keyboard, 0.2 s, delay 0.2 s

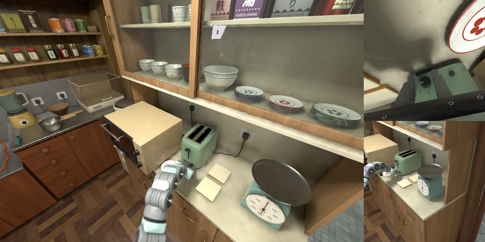R 54 708 549, 38 66 65, -80 -11 58, 34. Base. Camera 1544, 0 55 83, 100 0 0

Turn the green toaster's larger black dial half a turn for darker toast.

> k5 l7
